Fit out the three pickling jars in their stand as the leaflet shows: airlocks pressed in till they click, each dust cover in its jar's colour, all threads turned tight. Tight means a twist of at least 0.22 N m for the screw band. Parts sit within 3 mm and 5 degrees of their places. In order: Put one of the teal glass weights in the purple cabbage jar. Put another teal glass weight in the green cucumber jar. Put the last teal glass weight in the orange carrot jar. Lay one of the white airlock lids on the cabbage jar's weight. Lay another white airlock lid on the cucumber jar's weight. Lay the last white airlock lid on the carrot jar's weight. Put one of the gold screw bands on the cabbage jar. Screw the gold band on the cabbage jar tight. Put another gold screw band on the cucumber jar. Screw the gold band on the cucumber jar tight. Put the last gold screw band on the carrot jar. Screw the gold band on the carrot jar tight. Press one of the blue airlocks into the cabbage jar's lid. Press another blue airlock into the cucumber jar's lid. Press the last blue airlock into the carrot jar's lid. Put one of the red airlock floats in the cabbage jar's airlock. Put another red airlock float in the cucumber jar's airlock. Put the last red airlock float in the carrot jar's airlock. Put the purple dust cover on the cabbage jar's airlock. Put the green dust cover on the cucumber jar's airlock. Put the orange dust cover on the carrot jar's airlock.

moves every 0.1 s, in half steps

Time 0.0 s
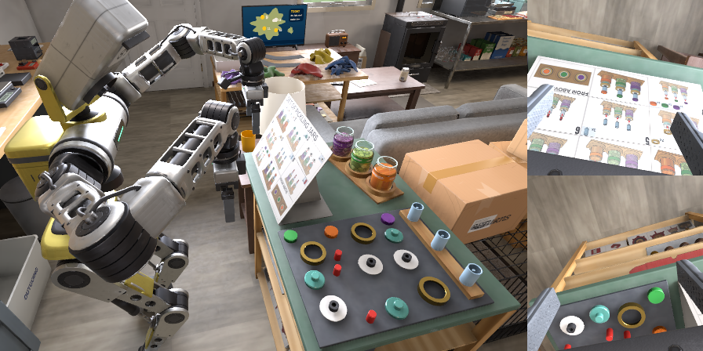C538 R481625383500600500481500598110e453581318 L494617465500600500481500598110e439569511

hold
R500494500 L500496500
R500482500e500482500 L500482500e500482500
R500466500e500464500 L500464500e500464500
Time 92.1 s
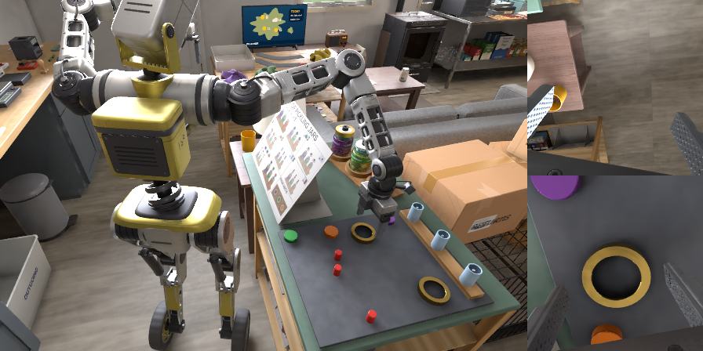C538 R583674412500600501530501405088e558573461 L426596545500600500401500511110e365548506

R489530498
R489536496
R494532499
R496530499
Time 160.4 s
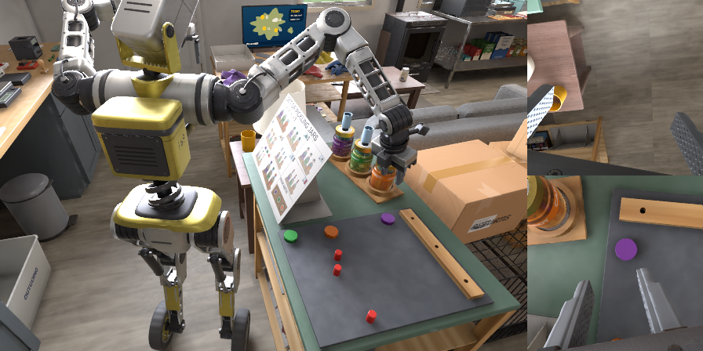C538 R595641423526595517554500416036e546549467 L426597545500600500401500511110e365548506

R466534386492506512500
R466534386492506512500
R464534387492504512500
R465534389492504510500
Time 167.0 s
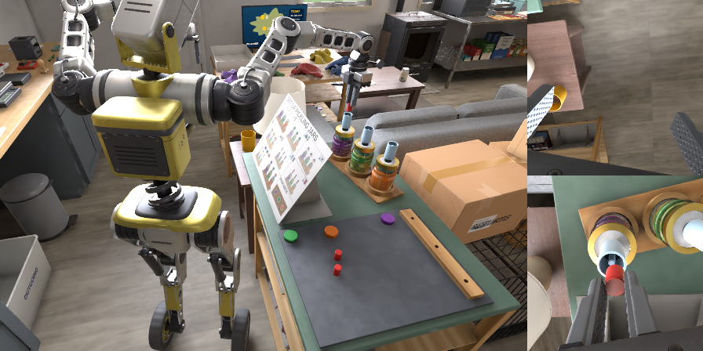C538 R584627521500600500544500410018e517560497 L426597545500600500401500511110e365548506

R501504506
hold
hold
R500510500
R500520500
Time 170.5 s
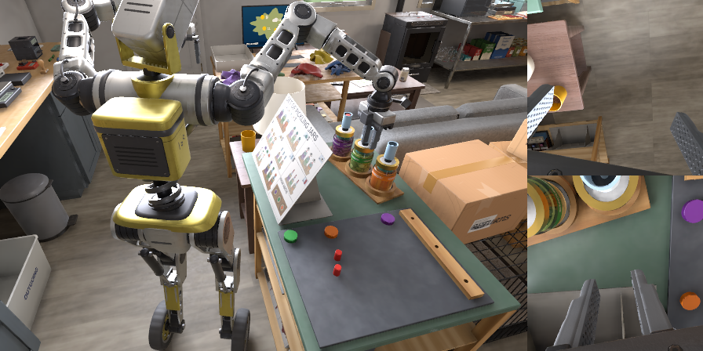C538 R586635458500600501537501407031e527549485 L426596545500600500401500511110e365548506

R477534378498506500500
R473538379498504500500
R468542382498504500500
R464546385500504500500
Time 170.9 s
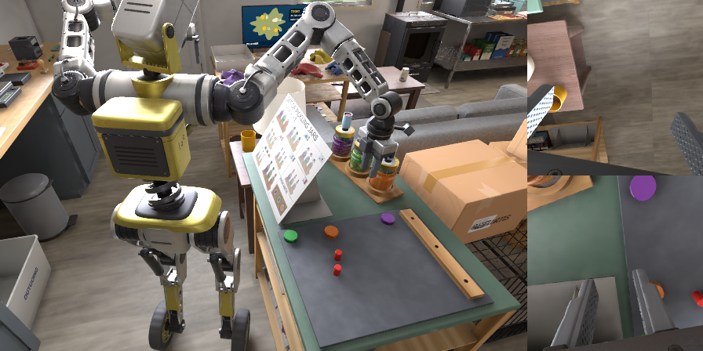C538 R580643433500600501533501406034e539548475 L426597545500600500401500511110e365548506

R460548386500504500500
R457552388498506500500
R452556394
R448560398498504500500
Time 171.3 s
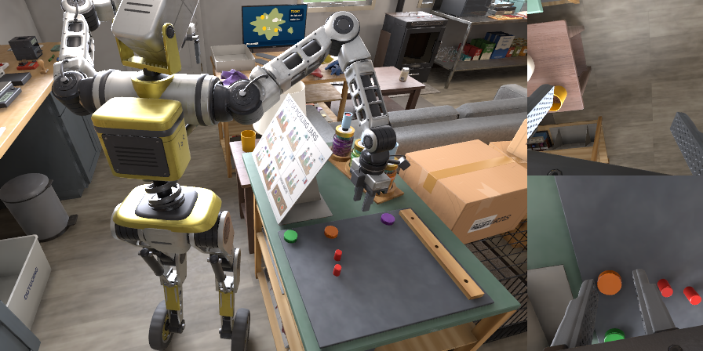C538 R571655409500600500530500405034e552551459 L426597545500600500401500511110e365548506

R446560407500504500500
R449558419500504500500
R460546443
R474532464
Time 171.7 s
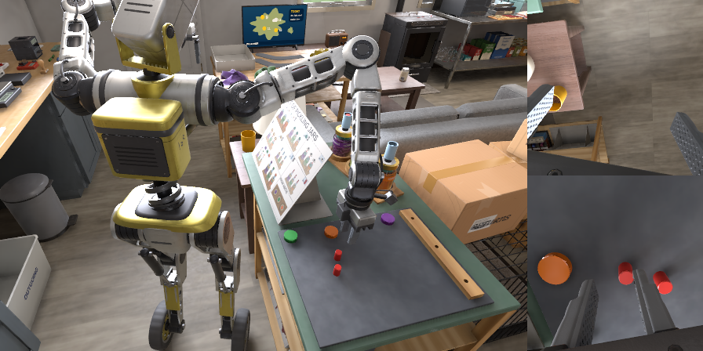C538 R560667392500600501527501404034e561561443 L426596545500600500401500511110e365548506

R489516484
hold
R500500500
hold
R500502500
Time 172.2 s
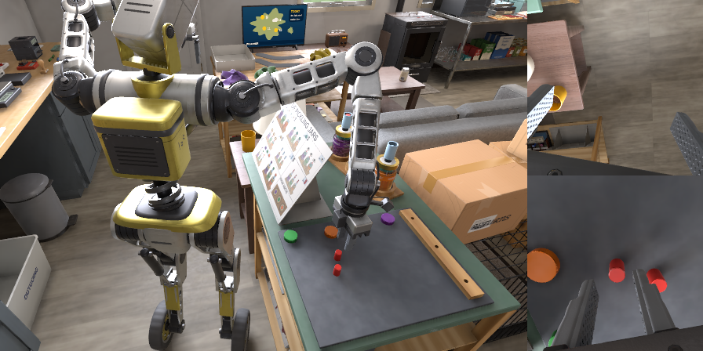C538 R559669390500600500528500404034e562563441 L426597545500600500401500511110e365548506

R496514499
R489528498
R489536498
R491536498
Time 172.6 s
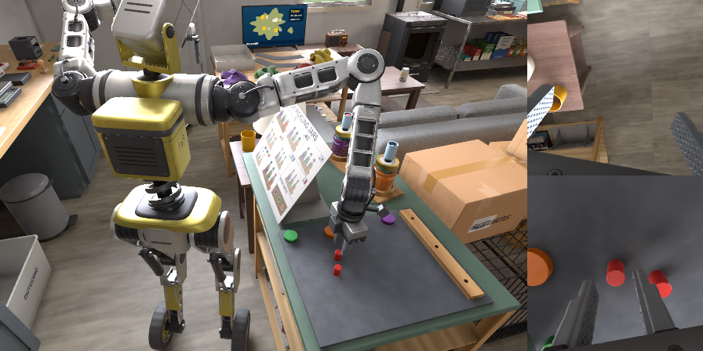C538 R557675389500600500528500404034e563566438 L426596545500600500401500511110e365548506

R496532499
R498526500
hold
R500504500
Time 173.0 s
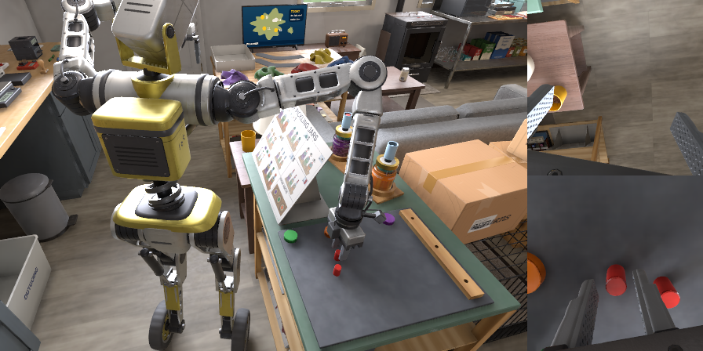C538 R556679389500600500528500404034e564569435 L426596545500600500401500511110e365548506

hold
R500500500500500500466
hold
hold
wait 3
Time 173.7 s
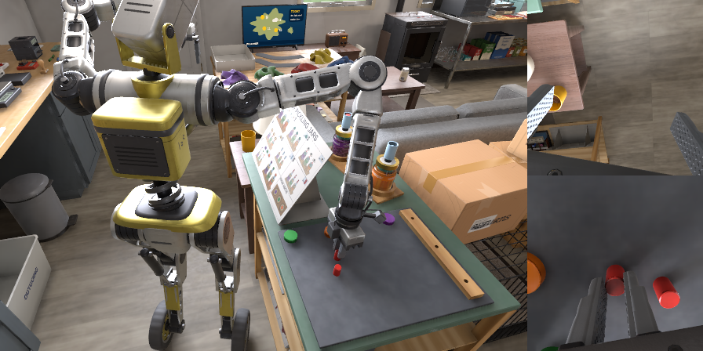C538 R556679389500600500528500404017e564569435 L426597545500600500401500511110e365548506

R500488500
R500476502
R508468511
R520464527
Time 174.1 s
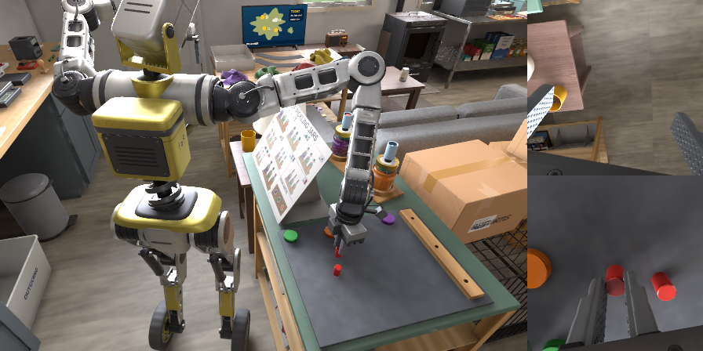C538 R557675390500600500528500404017e563566438 L426596545500600500401500511110e365548506

R537452550
R549442570
R556436582
R557436590
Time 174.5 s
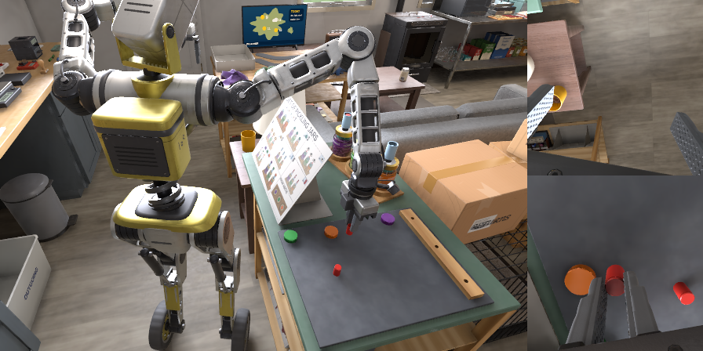C538 R567663404500600500528500404017e556554451 L426597545500600500401500511110e365548506

R558436594
R554438595
R553440597
R551442600
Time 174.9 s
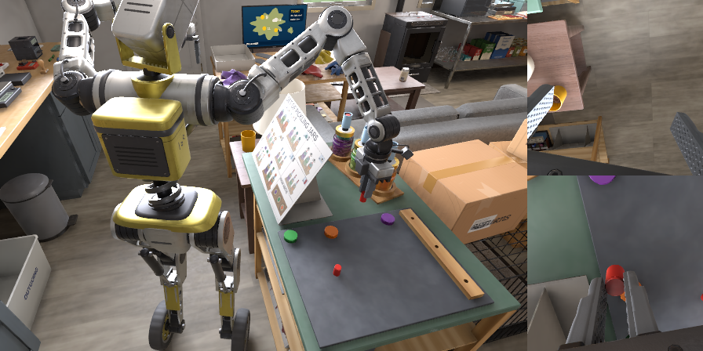C538 R577651421500600500528500404017e545548467 L426597545500600500401500511110e365548506

R550444602
R546446605
R543448608
R541448608
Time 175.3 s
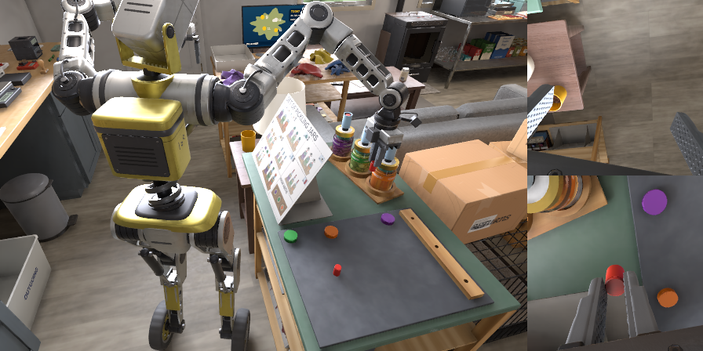C538 R589638446500600500528500404017e535548479 L426596545500600500401500511110e365548506

R537450611
R532456614
R526460617
R520466616
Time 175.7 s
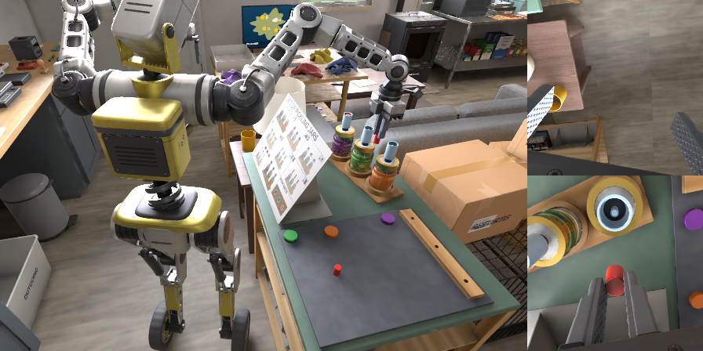C538 R595629467500600500528500404017e529551485 L426596545500600500401500511110e365548506

R511476614
R503488605
R500504578
R497514546
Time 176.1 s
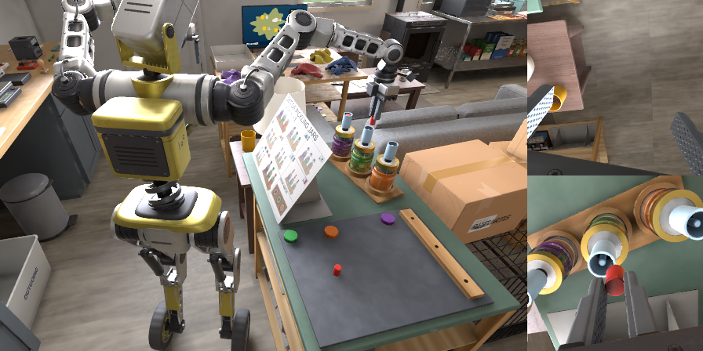C538 R598625492500600500528500404017e527555489 L426597545500600500401500511110e365548506

R498512519
R499504506
hold
hold
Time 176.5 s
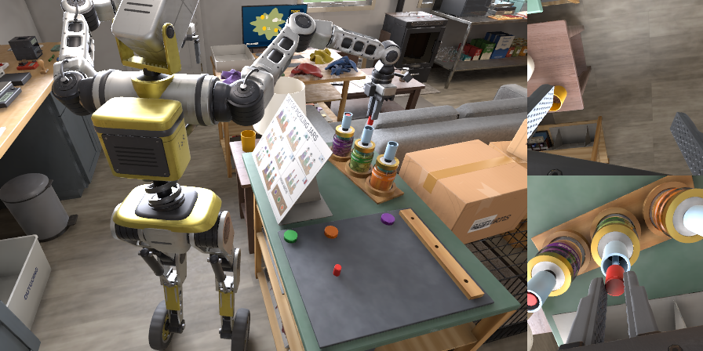C538 R597627495500600500528500404017e527557490 L426597545500600500401500511110e365548506

R500510498
R500520498
R500518500
R500514500
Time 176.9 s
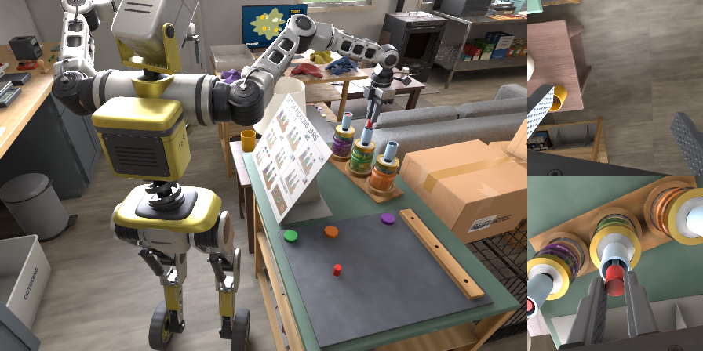C538 R597630495500600500528500404017e527558490 L426597545500600500401500511110e365548506

R500518500
R500526498
R500530500
R500528500
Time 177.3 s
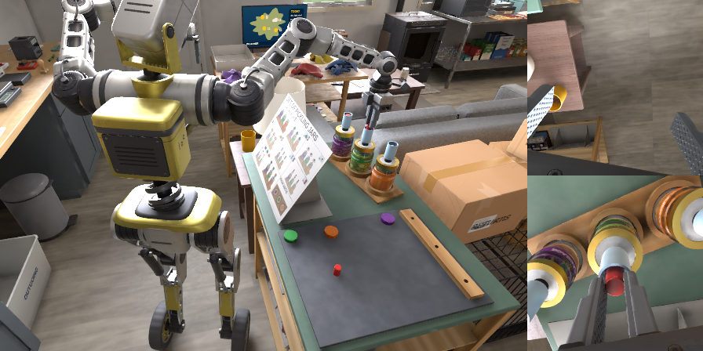C538 R597635495500600500528500404017e528560491 L426597545500600500401500511110e365548506

R500518500
hold
hold
hold
R500500500500500500510
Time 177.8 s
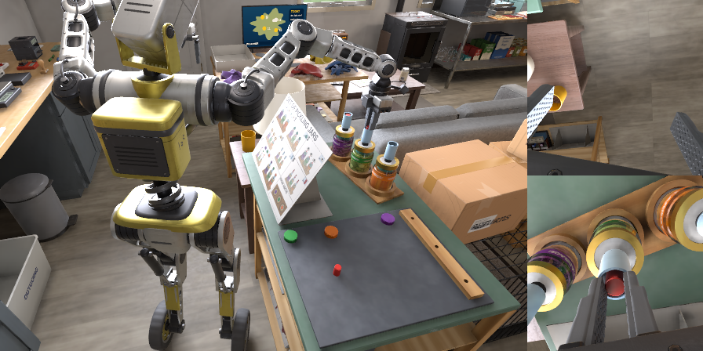C538 R597637495500600500528500404017e528561491 L426597545500600500401500511110e365548506

R500500500500500500507
hold
hold
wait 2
R500488500
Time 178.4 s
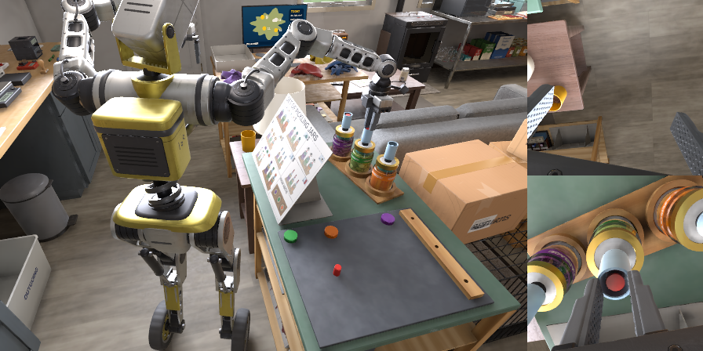C538 R597637495500600500528500404024e528561491 L426597545500600500401500511110e365548506

R499476496
R498470480
R495474458500502500500
R489482425
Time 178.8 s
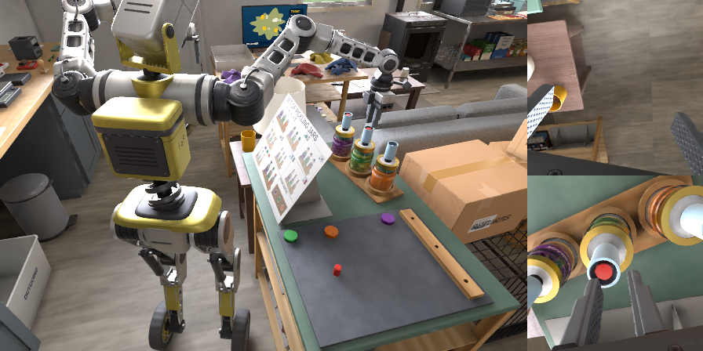C538 R597631490500600500527500404024e527557490 L426597545500600500401500511110e365548506

R483492395500504500503
R475504381500506500500
R471516377500506500500e511466475
R467524378500504500500
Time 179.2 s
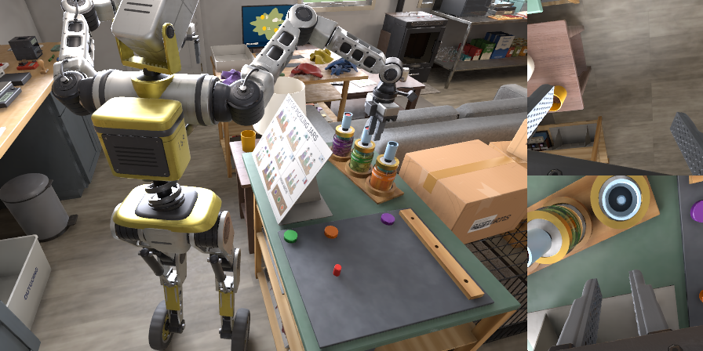C538 R592631469500600501524501403027e528550486 L426596545500600500401500511110e365548506

R463528379498504500504
R463532379498506500500
R461536381498506500500
R459538382498506500500
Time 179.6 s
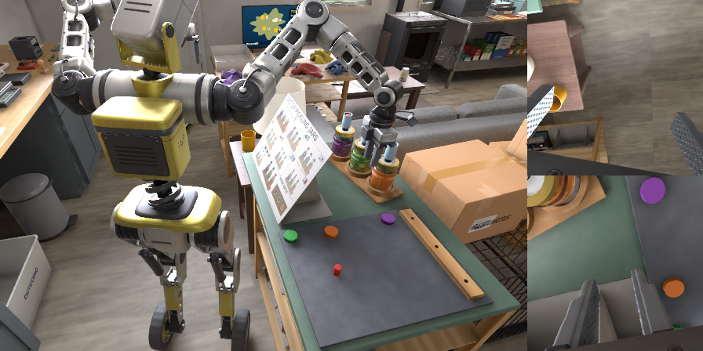C538 R583639440500600501520501402031e535546478 L426597545500600500401500511110e365548507

R458540384
R456544386500504500500
R456546386500506500503
R457548388498506500500
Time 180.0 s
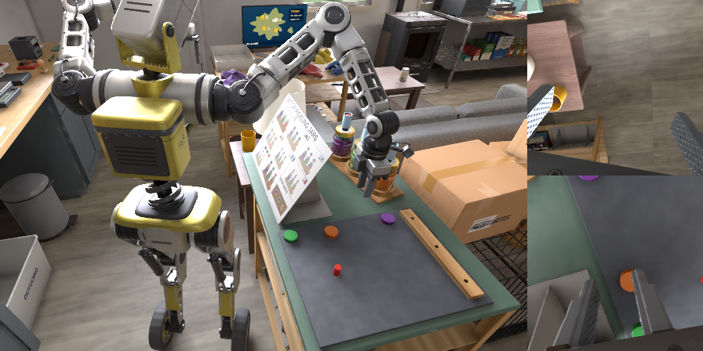C538 R574648416500600501516501401034e547547464 L426597545500600500401500511110e365548507

R455550389498506500500
R453552391
R454554393500504500500
R455554399500504500500
